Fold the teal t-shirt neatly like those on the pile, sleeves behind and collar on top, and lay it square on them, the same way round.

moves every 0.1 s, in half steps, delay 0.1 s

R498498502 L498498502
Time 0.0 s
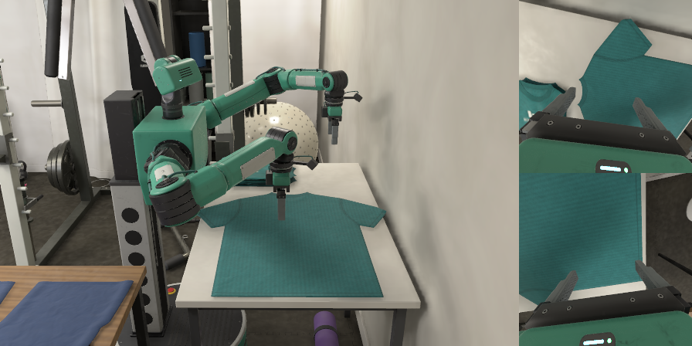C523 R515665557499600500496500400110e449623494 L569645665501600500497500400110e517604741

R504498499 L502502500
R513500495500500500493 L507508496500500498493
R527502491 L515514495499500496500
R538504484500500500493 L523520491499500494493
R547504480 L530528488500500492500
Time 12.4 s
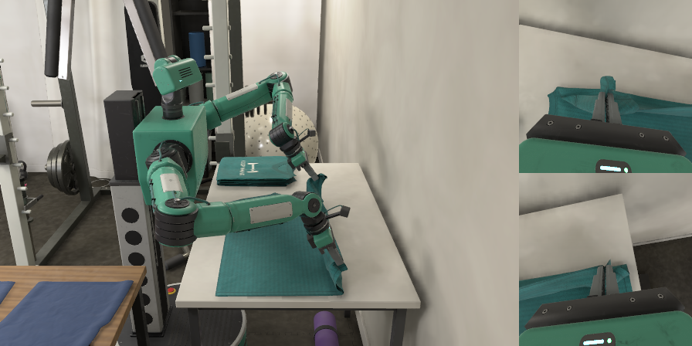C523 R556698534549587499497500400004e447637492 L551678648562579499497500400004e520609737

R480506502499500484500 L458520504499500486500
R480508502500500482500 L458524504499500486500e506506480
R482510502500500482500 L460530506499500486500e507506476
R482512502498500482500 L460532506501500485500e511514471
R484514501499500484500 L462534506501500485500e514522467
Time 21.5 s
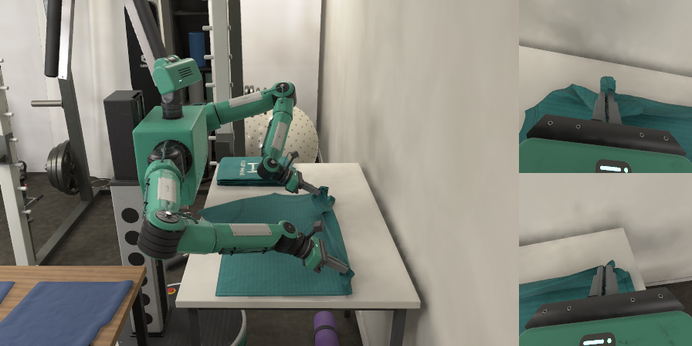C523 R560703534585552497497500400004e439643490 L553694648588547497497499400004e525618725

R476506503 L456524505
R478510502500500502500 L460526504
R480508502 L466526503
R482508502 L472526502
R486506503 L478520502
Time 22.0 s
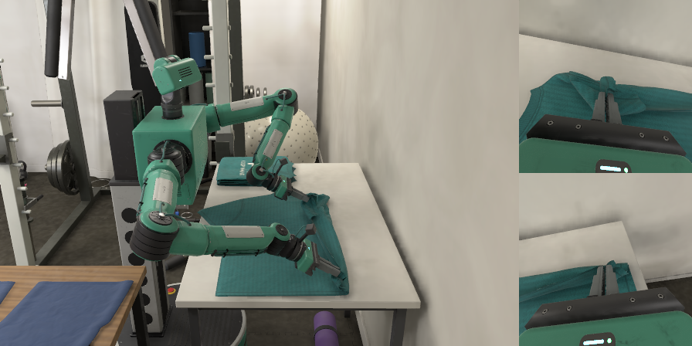C523 R555706534585553497497500400004e435643489 L544701649588547497497499400004e527625721

R488506502e490520500 L482518504e503514483
R490506502 L486518503
R490508500 L488516502502500500500
R494500501 L490510502
Re488534502 Le503506495
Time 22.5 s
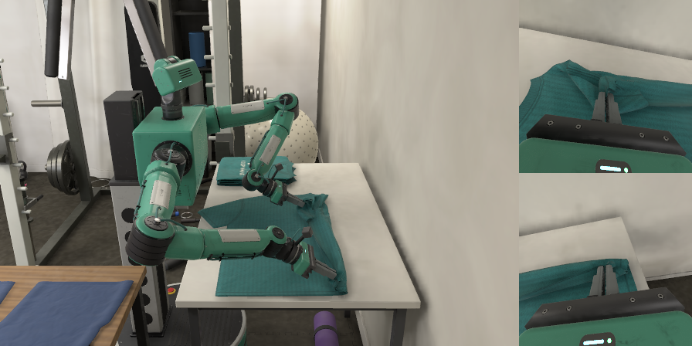C523 R553708534584553497497500400004e433646489 L541706649588547497497500400004e527628718

hold
hold
hold
hold
hold
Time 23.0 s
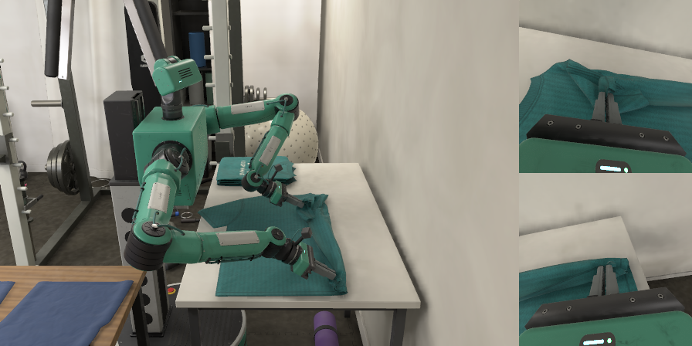C523 R553708534585553497497500400004e431650489 L540706649588547497497500400004e527628718

hold
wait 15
R496498503 L495498503
R495498503 L491498504
R490498502e494508501 L487500507e502502500
R490498502500500502500e494508501 L485500507
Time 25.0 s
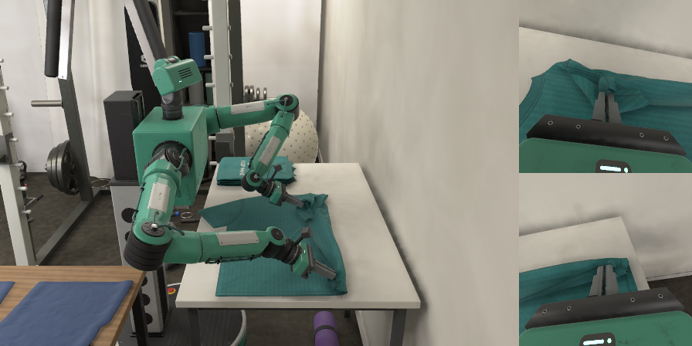C523 R552708534585553497497500400004e430650489 L539706649588547497497500400004e528629718

R488502502e492514502 L483500507
R489500504e492514502 L483500507
R489500504e490512500 L485498507500500498500
R490498502e492512502 L485498505
R491500504e492510500 L487500505
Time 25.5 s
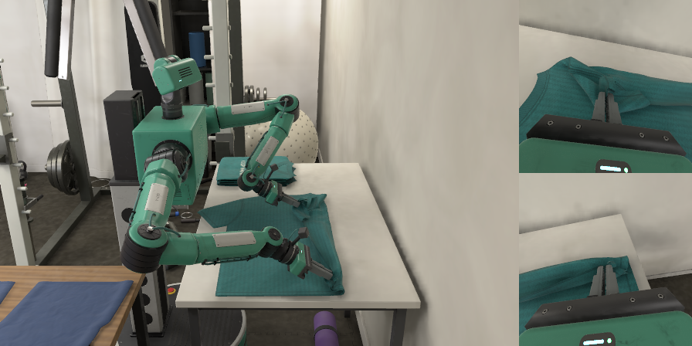C523 R550708535584554497497500400004e428652489 L536706651588547497497500400004e528630717

R491498504e494510501 L489500506
Re496508501
L496498503
hold
hold
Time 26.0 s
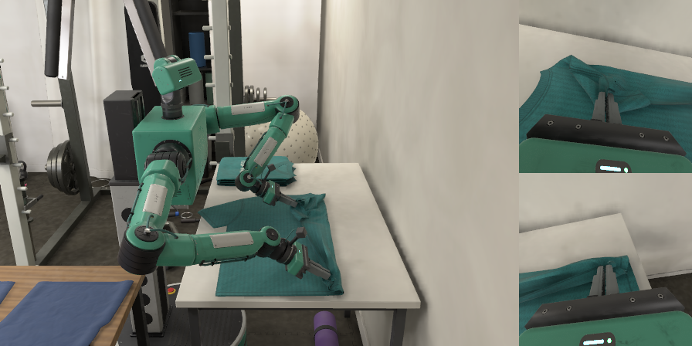C523 R549708535584554497497500400004e427653489 L534706651589546497497500400004e528630717

R498498500
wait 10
R496498503500500500510 L496498503500500500510
R494498501500500500519 L494498501500500500519
R492496502e496504501 L492498502
R492496502500500498511e492512502 L492498502500500500511
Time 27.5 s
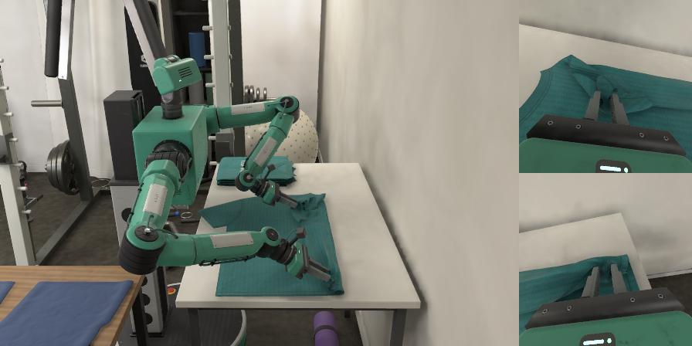C523 R549709535584554498497500400023e427652489 L534706651588547497497500400023e528630717

R492498502e492514502
R492498502500500500511e494510501 L494498501500500500511
L494498501
R492496502 L492498502
R486494501500500502500 L488498502498500502500
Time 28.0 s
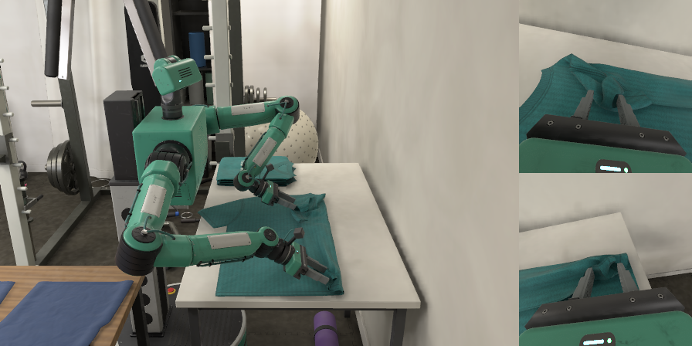C523 R547709535584554498497500400045e425653489 L532706651588547497497500400045e528630716

R480490500501500506500 L482494504499500506500
R474482501500500508500 L474488503500500510500
R469476500500500510500 L468482502501500514500e497488505
R469470500500500512500e511398506 L470474502501500514500e498476513
R473462497501500514500e502414510 L474468501501500514500e498476519
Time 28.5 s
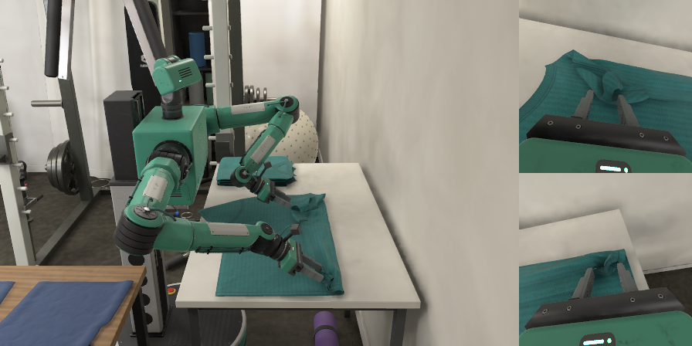C523 R542705535581559498497500400045e428630490 L527703651584554497497500400045e527628718

R479460496501500514500e498426513 L480464500499500516500e494476522
R483458495501500514500e502420518 L484462499499500516500e495472524
R487456495501500514500e509410525 L487460498501500516500
R491454496500500512500e515402532 L489460498501500516500
R495456495500500512500e522396540 L494458499499500516500
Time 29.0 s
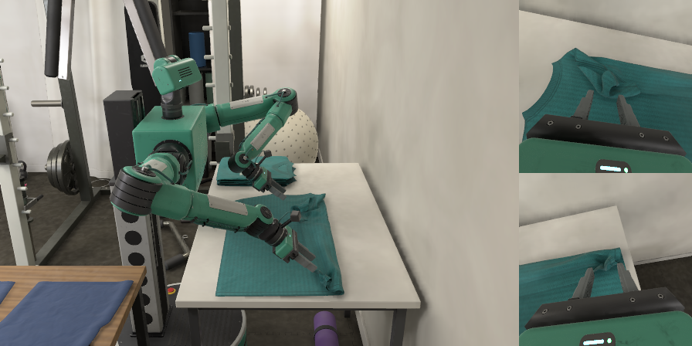C523 R537695533573569498497501400045e428607495 L522694651576566497496500400045e526621724

R497456495501500514500e527392552 L498460498499500515500
R499456494500500512500e528394560 L500460498501500514500
R501460494500500510500e529402563 L500462498500498512500
R501466494e522428549 L502468500
R501474496e510458531 L502478500500500502500
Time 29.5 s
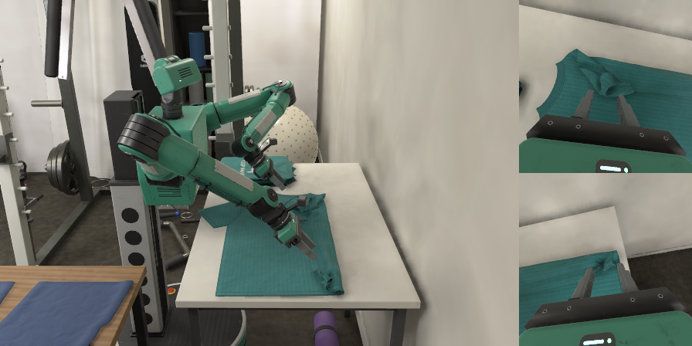C523 R537684531565576498496501400045e434582509 L522684650567574498497500400045e523615730

Re505482513 L500488500
hold
R498498500 L498498502
hold
L500498502
R503500504500500502500 L509502504500500502500
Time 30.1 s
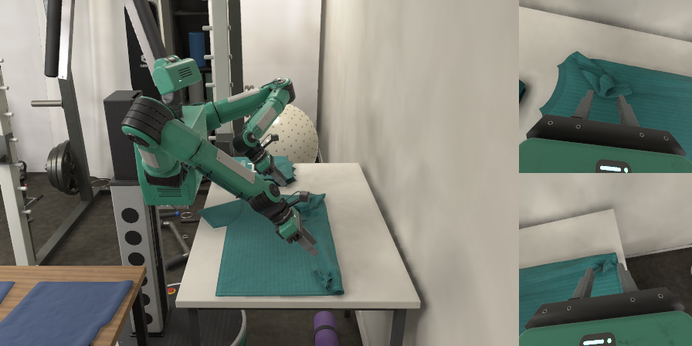C523 R538682530565576498496501400045e434579511 L523682650567575498497500400045e523614731

R511504502499498506495e537482519 L524504505499500506506
R521510504500498510500e560474533 L544510507499500515500
R529514504500500512494e577468548 L561514510500500518506
R534518505499500515500e595460566 L567518511500500520500
R538518505499500515500e592472561 L569518510500500522500
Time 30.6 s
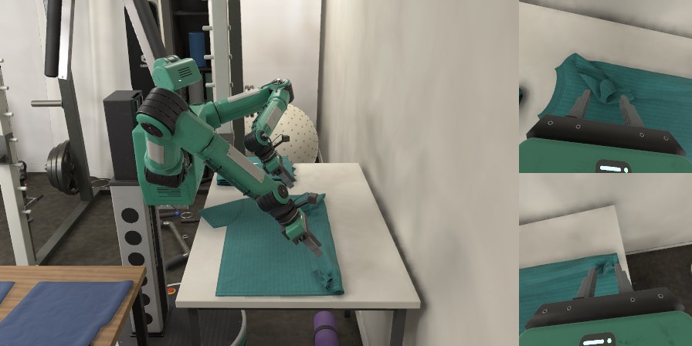C523 R543685531558581499497501400034e450572521 L533684651558581498497500400056e522617740

R540520504499500516495e567510517 L573518510500500522505
R542524504502500518500 L579522508501500524500
R537528503502498520497e527574443 L579524508501500524504
R535530501502498518500e531574451 L573528508500500522500
R531532504501500516497e536568464 L563530510500500518500
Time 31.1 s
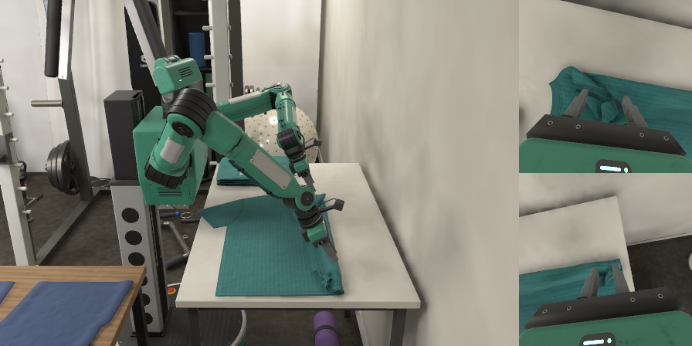C523 R554692531544590499498500400026e461583516 L554691654539592499497501400065e522624744

R528534507501500514500e540564476 L555534509499500516500
R526540505499500515500e546556487 L548540507499500515504
R523544503498500513500e553546499 L544544505498500513500
R519544502500500512497e553536508 L536544507500500510500
R515538503502500510500 L526540505500500510500
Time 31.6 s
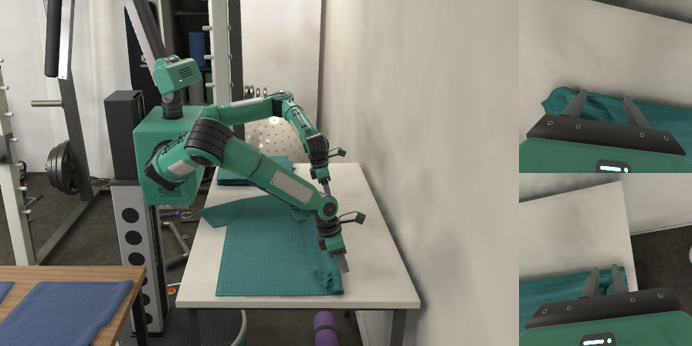C523 R561703532531595499498499400020e472596514 L568702655525597499497500400069e524633741

R507528503502500508500 L511532504500500508500
R494520501499500506500 L492524502
R486512501 L476516503501500504500
R480508502498500502500 L464514503501500504500
R476506501 L460512504e499500504
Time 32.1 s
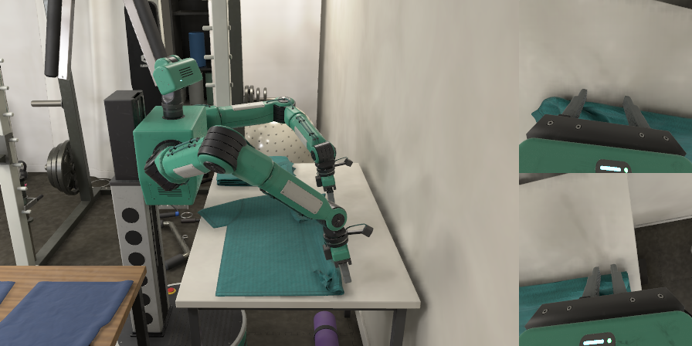C523 R561710532525597499498500400020e476598514 L568709656519598500497500400069e525637741

R474506501500500502500 L458510504500500502500
R473506499 L458504504
R475506499 L458506502
R478506500 L458506504
R478504500 L458504504
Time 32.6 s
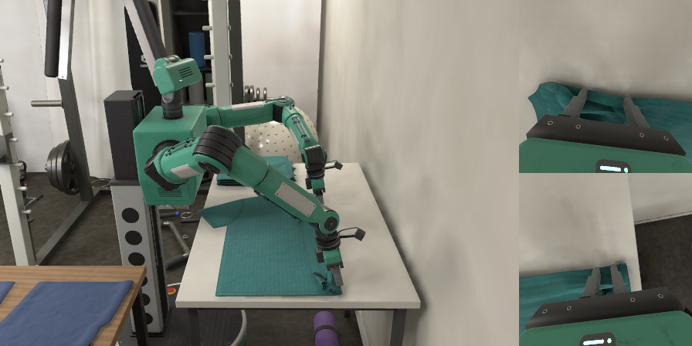C523 R555712531524597499498500400020e473598513 L557712656518598500497500400069e524637743

R476502501 L458502504
R474502501 L458502502
R475502499 L458502502
R475500499 L458500504e498494502
R475500499 L456500505
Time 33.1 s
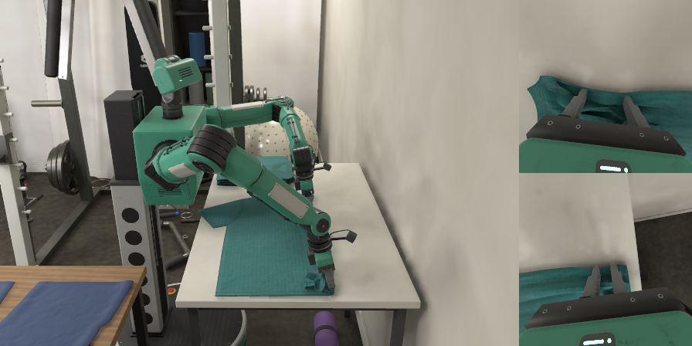C523 R549714531524597499498500400020e469597511 L547713656518598500497500400069e523636745

R475498499 L452500504
R475498499e494492499 L452500504
R475498499 L452500504
R475498499 L452500504
R475500497 L450500504
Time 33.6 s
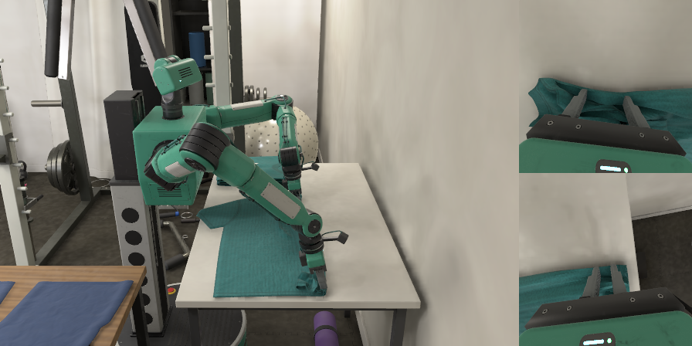C523 R543714530524597499498500400020e465595510 L535713657518598499497500400069e523636747

R475498497 L449500502
R475498499 L449500502
R475498499 L452500504
R475500499 L454500503
R475500499 L454502503e502498491
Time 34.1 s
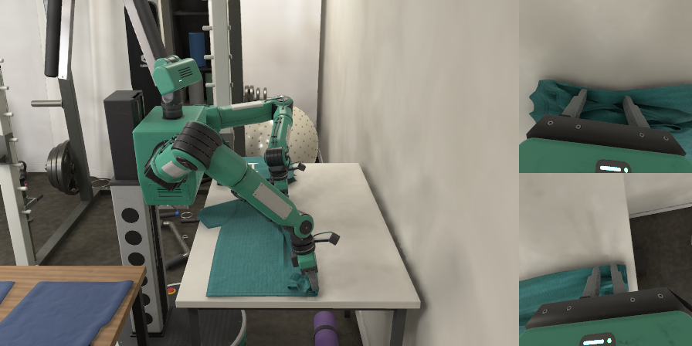C523 R537714529524597500498500400020e461594509 L522713657518598499497500400069e523637746

R475498499 L456500503
R475498499 L460500504
R475498499 L462500504
R478500500 L464502503
R480498500 L468500502
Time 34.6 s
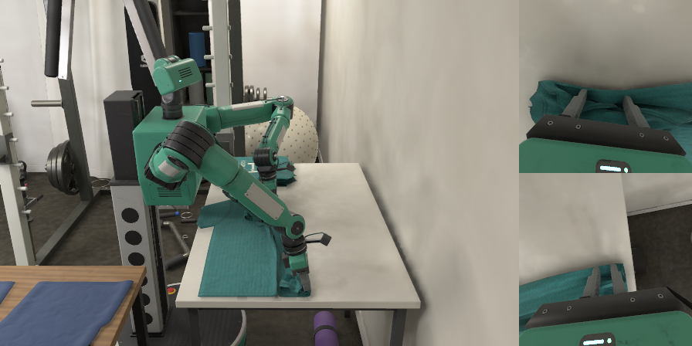C523 R531714529524597500498500400020e457593508 L512713657518598499497500400069e524636744

R478494502 L470496502
R476484501 L472488502
R476470501e478480504 L474474501
R476456503e468474504 L476460501
R476446505 L478452500
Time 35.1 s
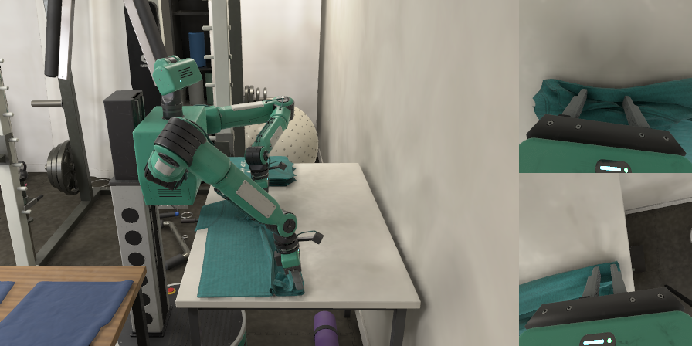C523 R526710529524597500497500400020e450588508 L505709657518598499497500400069e524634742

R478446504 L478450500
R482452502 L484456499
R486464501 L488468500
R492478502 L492480502
R496490503
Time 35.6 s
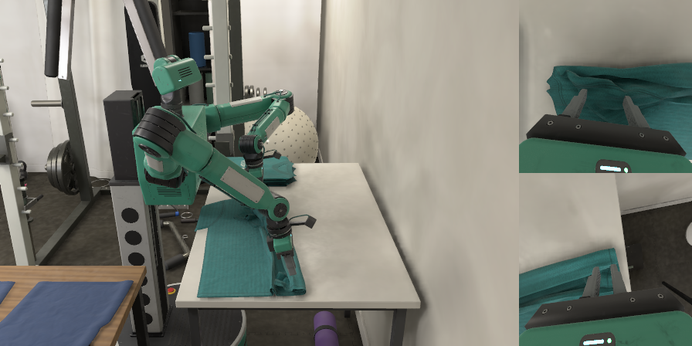C523 R521699529524597499497500400020e440584508 L500699657518598499497500400069e524628742

R498496502
hold
hold
hold
R496498503 L498498498500496500500
R497498505498500502503 L494498493500490502497
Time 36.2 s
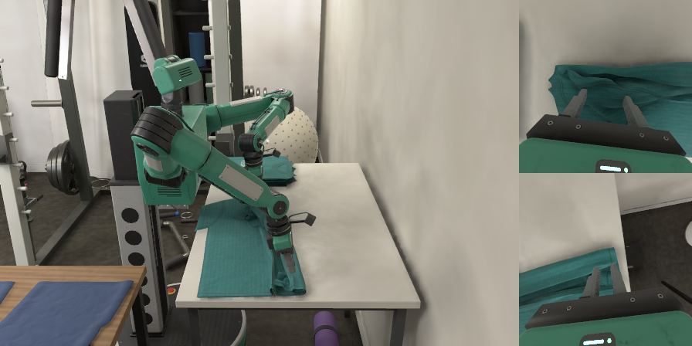C523 R521698529524597499497500400020e440584508 L500698657518598499498500400069e524628741

R496498509499500504500 L491496487500484502500e506496480
R494498511501500504500 L489494484499478504497e505496473
R491498514501500504500 L487494478499472504500e506494468
R489498516499500506504e514494507 L485494475499466504497e509500462
R489498518499500506500e518492509 L482492471499462504500
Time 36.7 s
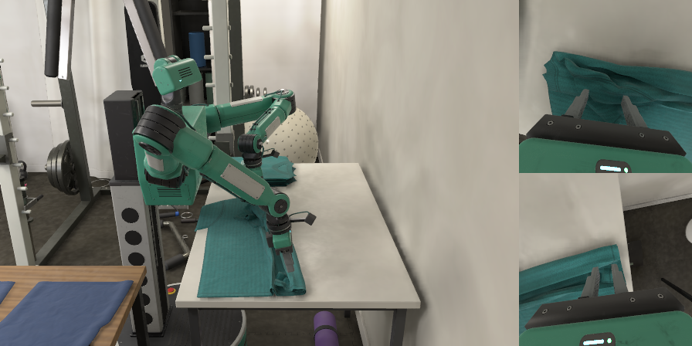C523 R520698532520598499497500400027e442583509 L498697651514599502520500402060e525627733

R491498518499500506500e518494507 L482492471499462506497
R491500518502500508500e515498505 L484494471499462506500
R491498516502500508505e515500505 L484494473497462505497
R491498516499500506500e515500503 L485496475497464505500
R491500516499500506500e515500503 L487496478498466502500
